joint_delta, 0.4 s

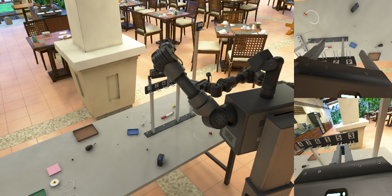R joints 88 0 -95 109 -2 -85 -84, 564 157 435, 91 41 -8, 41 -91 0, 11. L joints -31 147 32 92 -73 45 131, 509 405 472, 0 0 -100, 0 100 0, 110. Torso joints 771. Base. Camera -731 804 1194, 82 -21 -53, -27 -96 -4

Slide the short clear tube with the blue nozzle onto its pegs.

R502508497476498487507490
